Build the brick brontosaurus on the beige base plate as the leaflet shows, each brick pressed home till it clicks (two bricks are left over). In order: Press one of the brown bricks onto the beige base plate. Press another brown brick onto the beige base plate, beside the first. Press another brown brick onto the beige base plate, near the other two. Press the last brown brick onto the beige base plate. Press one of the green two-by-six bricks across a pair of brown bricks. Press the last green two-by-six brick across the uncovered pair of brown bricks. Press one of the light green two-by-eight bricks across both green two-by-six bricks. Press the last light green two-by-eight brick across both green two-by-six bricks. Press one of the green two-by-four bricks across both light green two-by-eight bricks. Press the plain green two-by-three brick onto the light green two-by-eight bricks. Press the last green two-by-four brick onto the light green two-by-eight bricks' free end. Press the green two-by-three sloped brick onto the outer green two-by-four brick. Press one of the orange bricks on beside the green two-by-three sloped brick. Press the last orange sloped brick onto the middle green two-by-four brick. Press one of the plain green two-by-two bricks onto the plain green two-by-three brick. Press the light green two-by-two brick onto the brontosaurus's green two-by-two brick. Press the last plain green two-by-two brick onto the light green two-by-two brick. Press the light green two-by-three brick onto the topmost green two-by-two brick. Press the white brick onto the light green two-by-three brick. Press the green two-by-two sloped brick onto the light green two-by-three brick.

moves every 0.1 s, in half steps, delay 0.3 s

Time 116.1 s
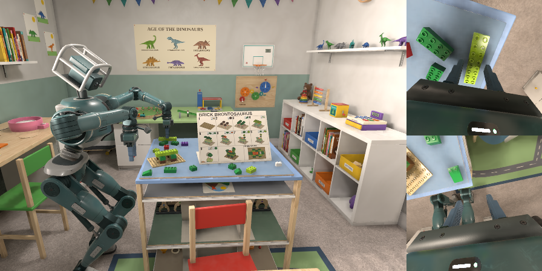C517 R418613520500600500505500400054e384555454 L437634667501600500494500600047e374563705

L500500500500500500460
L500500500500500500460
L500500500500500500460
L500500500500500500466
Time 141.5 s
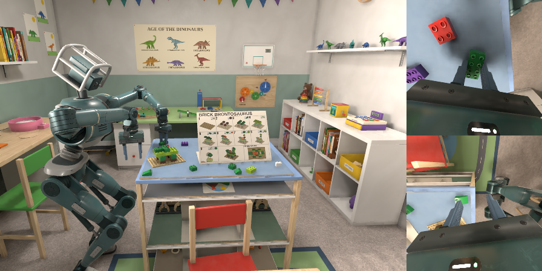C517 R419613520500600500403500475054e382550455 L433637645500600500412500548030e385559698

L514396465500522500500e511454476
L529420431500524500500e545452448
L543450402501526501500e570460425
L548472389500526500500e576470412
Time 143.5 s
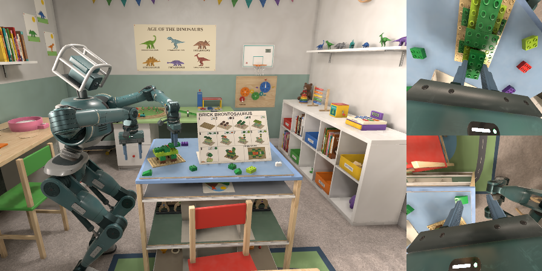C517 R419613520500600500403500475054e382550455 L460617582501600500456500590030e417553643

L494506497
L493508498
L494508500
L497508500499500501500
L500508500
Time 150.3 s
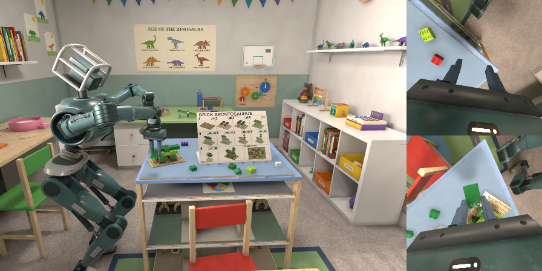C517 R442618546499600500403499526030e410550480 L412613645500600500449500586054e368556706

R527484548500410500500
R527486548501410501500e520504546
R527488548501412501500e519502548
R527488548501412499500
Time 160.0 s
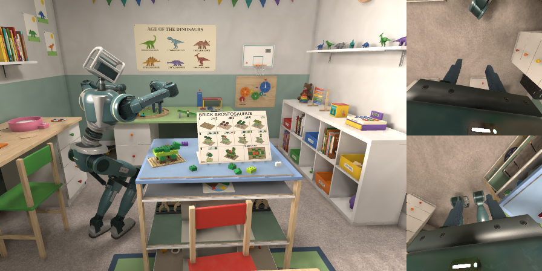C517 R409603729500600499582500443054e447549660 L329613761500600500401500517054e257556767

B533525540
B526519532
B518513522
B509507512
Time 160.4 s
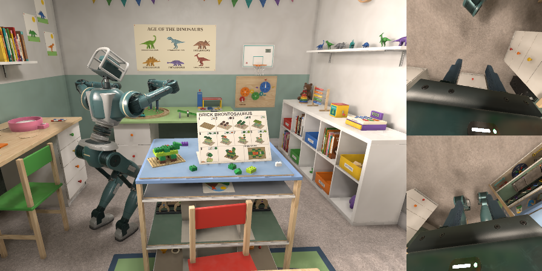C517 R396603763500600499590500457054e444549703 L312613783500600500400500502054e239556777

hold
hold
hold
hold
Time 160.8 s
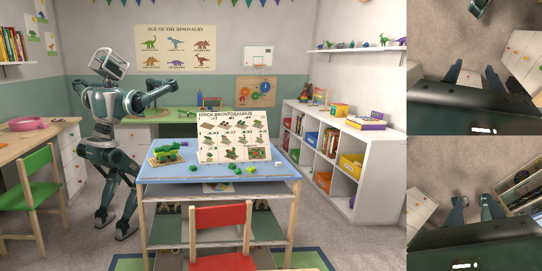C517 R390603775500600499592500462054e441549722 L305613790500600500400500496054e231556781

hold
B501500499
B504501495
B509502489
B514504483
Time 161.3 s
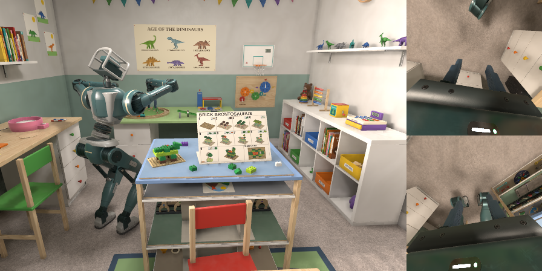C517 R390603775500600500592500462054e441549721 L306613789500600500400500496054e231556781

B519505477
B523506471
B528507465
B532508460
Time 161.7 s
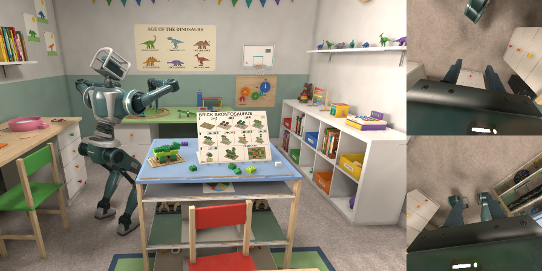C517 R394603776500600500591500458054e443549721 L310613794500600500400500500054e234556787

B536508455
B540509450
B544510445
B548511441
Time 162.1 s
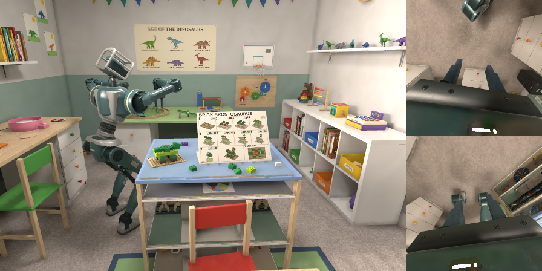C517 R406603781500600500586500449054e448549721 L325613808500600500401500511054e247556807

B552511437
B555511432
B558511428
B560512425
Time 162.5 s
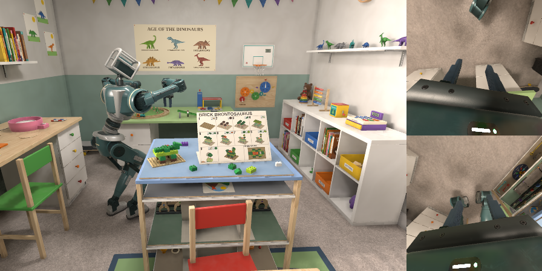C517 R425603786500600500576500435054e456549720 L349613826500600500404500527054e272556837

B563513423
B565513420
B567513417
B568513415
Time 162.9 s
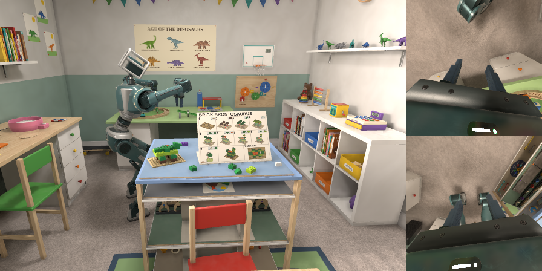C517 R451603787500600500561500420054e467549716 L386613842500600500412500547054e311556869

B569513414
B570514414
B571514413
B572514412
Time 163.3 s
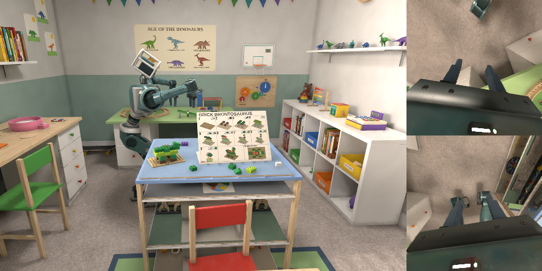C517 R480603781500600500539500408054e478549708 L430613851500600500426500567054e364556895

B571513412
B570513413
B570513414
B569514415
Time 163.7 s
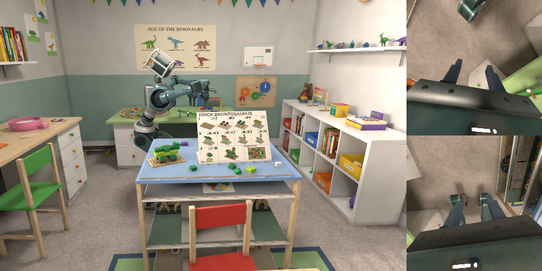C517 R508603768500600500514500401054e487549698 L478613848500600500446500584054e425556908

B567513417
B565513419
B563513422
B561512425
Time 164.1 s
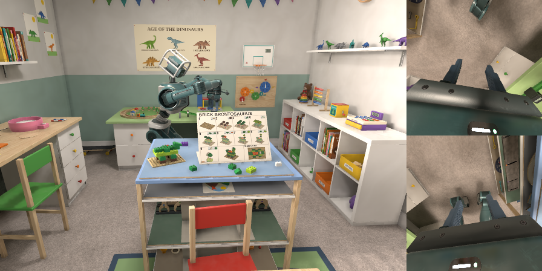C517 R532603748500600500489500401054e494549686 L523613833500600500469500595054e486556904

B558512428
B555511432
B552511436
B549511440
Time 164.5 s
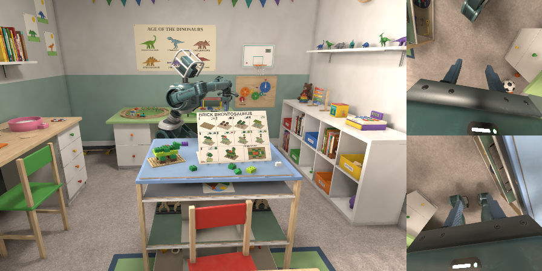C517 R548603726500600500466500406054e497549674 L558613811500600500491500600054e540556888

B545510444
B541509449
B536508454
B532508459
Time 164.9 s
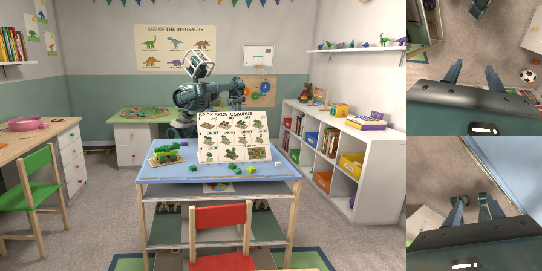C517 R557603705500600500449500414054e497549663 L583613787500600500510500599054e581556865

B528507465
B524506471
B519505476
B514504481
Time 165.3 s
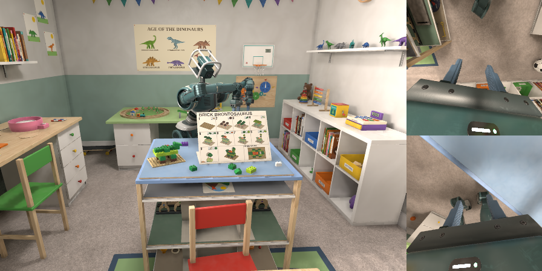C517 R561603690500600500438500421054e496549656 L597613768500600500523500597054e607556844

B510503488
B505501494
hold
hold
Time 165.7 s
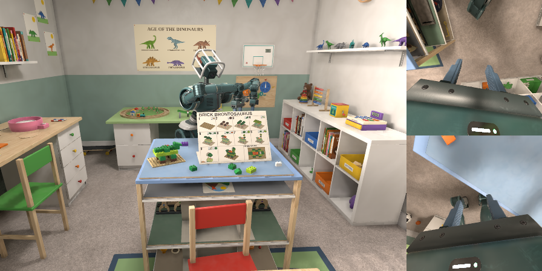C517 R562603682500600500433500425054e495549652 L604613757500600500530500596054e620556831

hold
hold
hold
R500502494500504500500
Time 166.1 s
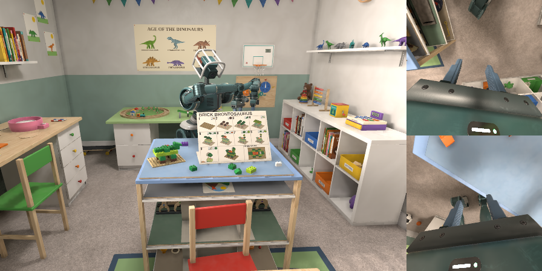C517 R562603682500600500433500426054e495549652 L604613756500600500530500595054e621556829

R502516466500528500500
R506530432500554500500
R507540407500574497500
R508546396499584499500
R508550393499588499500
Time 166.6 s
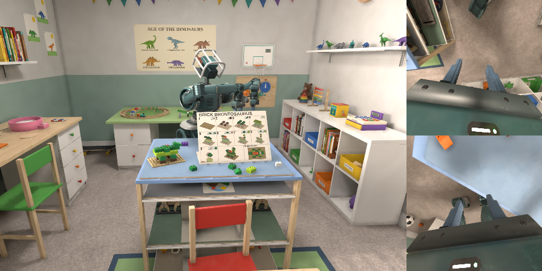C517 R562604679499600500427500431054e494550651 L604613756500600500530500595054e621556829

R508552393499588499500e493520493
R506552394499586499500
R506552400499582499500
R505550417499570499500
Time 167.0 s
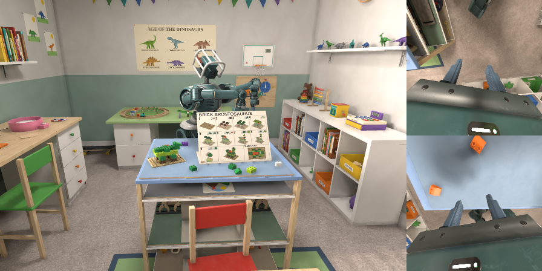C517 R563614657500600500401500483054e490556648 L604613756500600500530500595054e621556829

R503542438499552499500
R500524467499528499500
R501508489
hold
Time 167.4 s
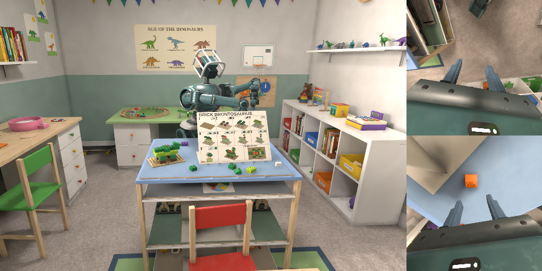C517 R564625636500600500409500542054e491561647 L604613756500600500530500595054e621556829

hold
hold
hold
R497514500500504500500
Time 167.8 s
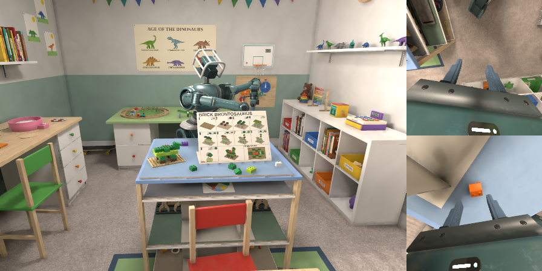C517 R564629632500600500415500553054e492563647 L604613756500600500530500595054e621556829

R496530498501508499500
R494540497
R494536497
R494528500
R496518498
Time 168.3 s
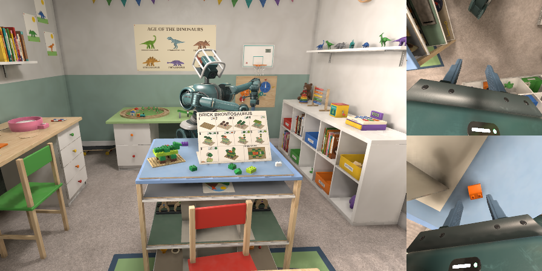C517 R563633632501600500417500555054e492564647 L604613756500600500530500595054e621556829

hold
hold
hold
R500500500500500500460
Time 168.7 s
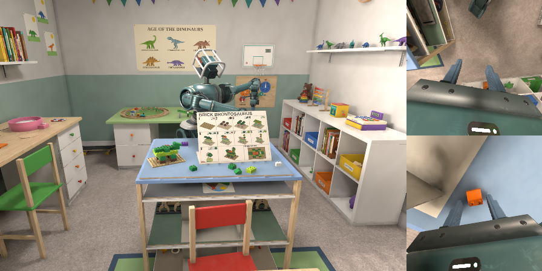C517 R562638631501600500417500555054e491567646 L604613756500600500530500595054e621556829

R500500500500500500460
R500500500500500500460
R500500500500500500460
R500500500500500500467
hold
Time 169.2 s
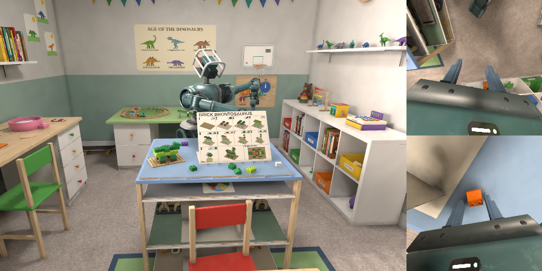C517 R562638631501600500417500555042e491567646 L604613756500600500530500595054e621556829

R500476500500506500500
R499434501500516500500
R500396500499534501500e494444508
R500376500499558501500
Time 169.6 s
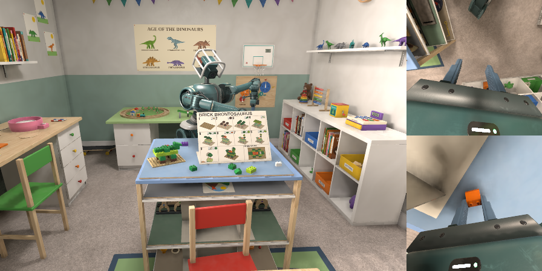C517 R562638631501600500417500555030e491567646 L604613756500600500530500595054e621556829

R497366500499574501500
R490364501500578500500
R469374504500578500500
R437394508499578501500
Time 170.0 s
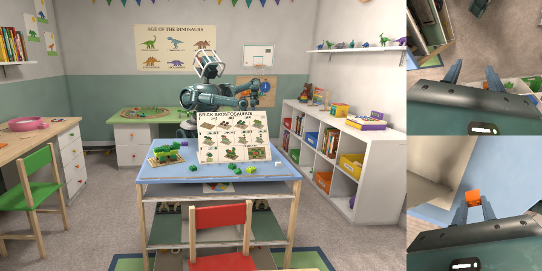C517 R562619631501600500433501574030e490558648 L604613756500600500530500595054e621556829

R405426508499578501500
R379464504500578500500e383480499
R366492492500578500500
R365500479500578500500
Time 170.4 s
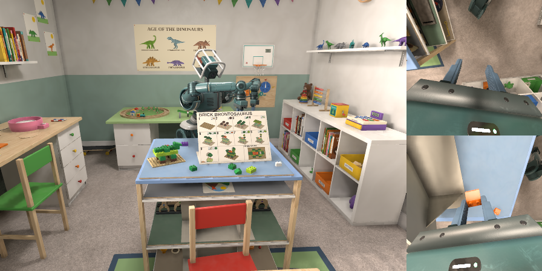C517 R556592633501600500484501599030e484546650 L604613756500600500530500595054e621556829

R367502464500580500500
R371500453500580500500
R372500446499578501500
R375500443499578501500
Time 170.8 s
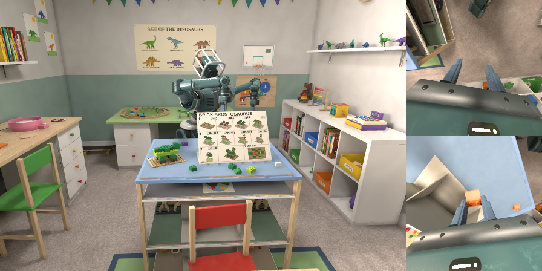C517 R529587632501600499540500592030e458545650 L604613756500600500530500595054e621556829

R378502438500578500500
R379502432500578500500e447530519
R382500426499578501500
R388498421499578501500
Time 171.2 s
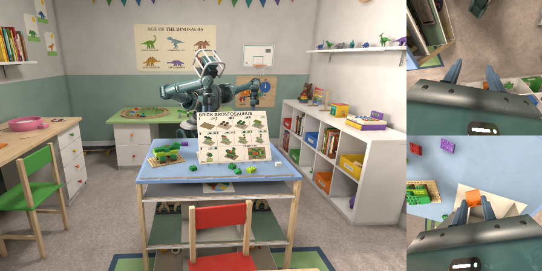C517 R502587621501600499584500555030e438553653 L604613756500600500530500595054e621556830

R392500414499580501500
R397502407499580501500
R404510403499578501500
R413522401499574501500e542474484
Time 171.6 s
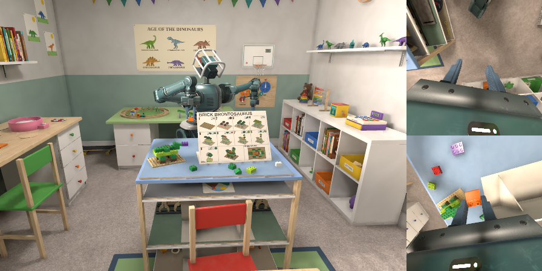C517 R478587607501600500600499500030e429559657 L604613756500600500530500595054e621556830

R428548414499574501500
R450584440496576501500
R473608465499568501500
R488604484499554501500
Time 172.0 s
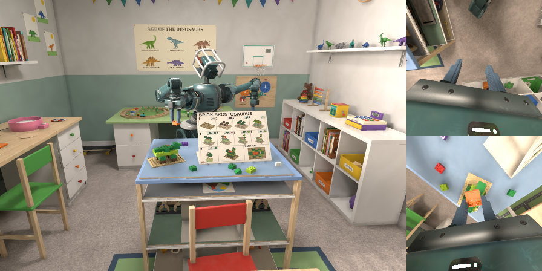C517 R457590588501600501584500446030e434556654 L604613756500600500530500595054e621556830

R496578496497536500500
R500544500499518499500
R500518500
hold
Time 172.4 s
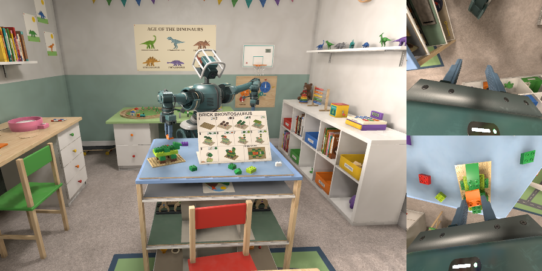C517 R450608580500600501549501413030e436561652 L604613756500600500530500595054e621556829

hold
R504504502
R507510505
R506512503
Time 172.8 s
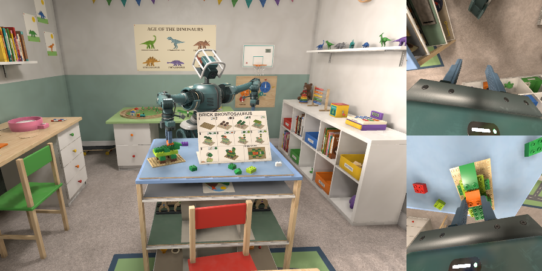C517 R450614580500600500542500409030e435564652 L604613756500600500530500595054e621556829

R501510501501502499500
R503508500
R503506500500500500500
R503508500
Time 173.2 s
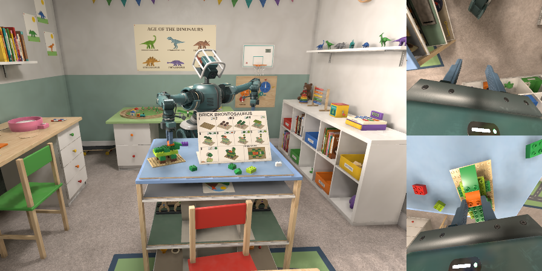C517 R450616580500600500542500409030e434564653 L604613756500600500530500595054e621556829

R500510500
R500518500
R500528500
R500532500
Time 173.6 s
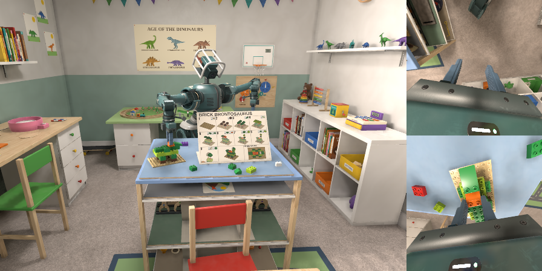C517 R451617580500600500541500409030e434564653 L604613756500600500530500595054e621556829

R500536500
R500538500
hold
hold
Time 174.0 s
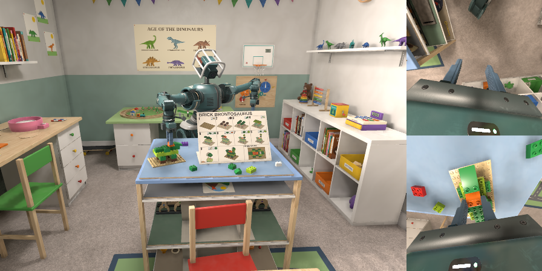C517 R451617580501600499541499409030e434565653 L604613757500600500530500595054e621556829

R497516500503500500500
R497498500500500500500
R499492499500500500500
R500492500503500500500
R500498500
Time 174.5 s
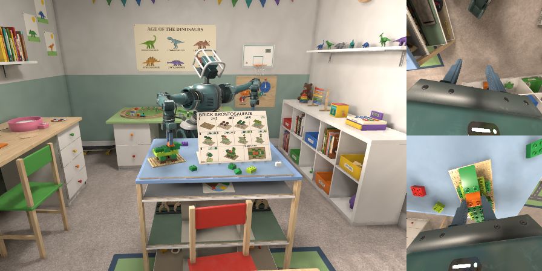C517 R451617580500600499541499409030e434565653 L604613757500600500530500595054e621556830

R500504500
R500506500
R500508500
R500516500
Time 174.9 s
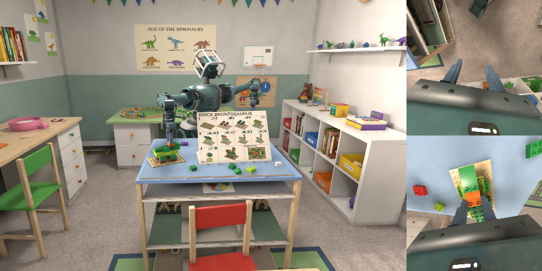C517 R451616580500600500541500409030e435564652 L604613756500600500530500595054e621556830

R500520500
R500524500
R500524500
hold
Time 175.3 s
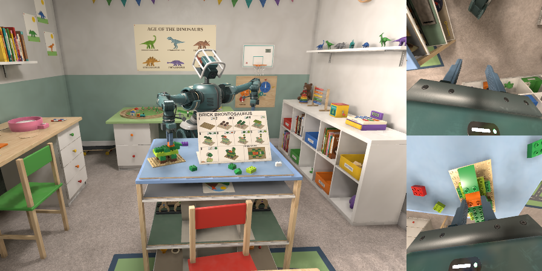C517 R451617580500600500541500409030e435565652 L604613756500600500530500595054e621556829

hold
R499512501
R499502501500500500511
R499500501
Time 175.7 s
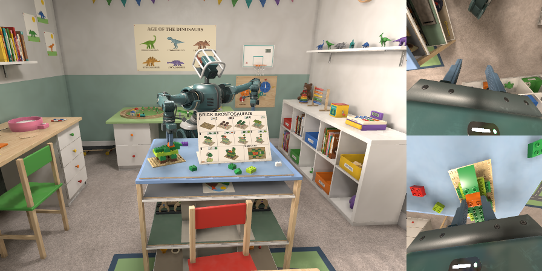C517 R451618580499600500541500409030e435565652 L604613757500600500530500595054e621556829

hold
R500498500
R500492500
R500458500499494501500
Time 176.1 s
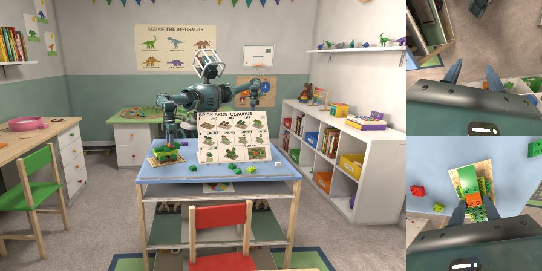C517 R451618580499600499541500409041e434565653 L604613756500600500530500595054e621556830

R500416500499488501500
R501386501500480500500e524454494
R503376503501472501513
R512376516501466501500
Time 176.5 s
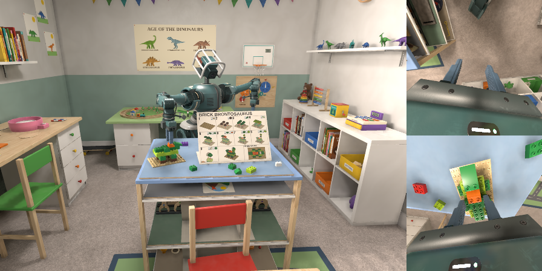C517 R451612580499600499544500410041e434564653 L604613756500600500530500595054e621556829

R527386535501466501500
R548412559499466501500
R567442580499466501500
R578470591501466501500
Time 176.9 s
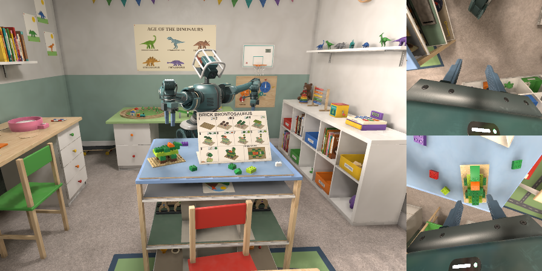C517 R453587582499600500562500422054e440554652 L604613756500600500530500595054e621556829

R583490595501466501500
R589502595503466500500e481496512
R595506592503466500500e495490507
R601506587503466500500e513484499
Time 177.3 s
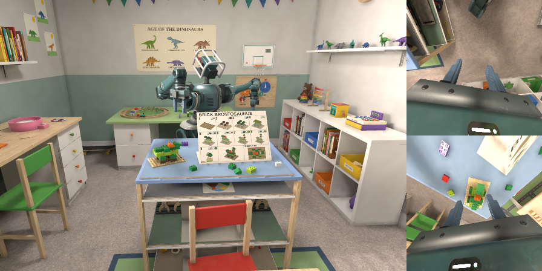C517 R468575599499600498580500440054e434552656 L604613756500600500530500595054e621556829

R602506583503466500500e524478494
R607506579504466499500e536470492
R610506576504466499500e549464491
R611508575503466500500e559462490
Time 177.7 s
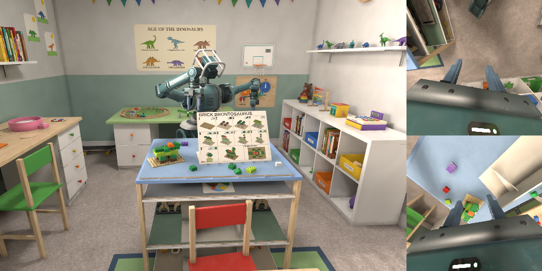C517 R488575617499600498592501462054e432551657 L604613756500600500530500595054e621556829

R614506572501466499500e568460492
R614506569503466497500e578458494
R616506568504464499500
R617506566503464500500
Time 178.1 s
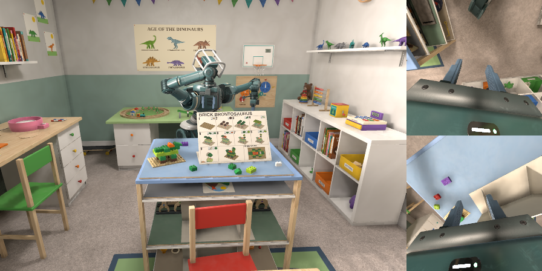C517 R511575633499600498599501486054e442543656 L604613756500600500530500595054e621556829

R619506562503466500500
R619504559501466499500
R620504558501466499500
R624506553501466499500e616488524
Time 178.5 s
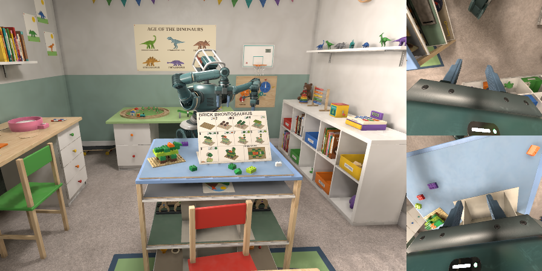C517 R535575646499600499599501512054e460535655 L604613756500600500530500595054e621556829

R627506547503466497500e620494534
R628504540503466497500
R629506532501464499500
R628524522501464499500
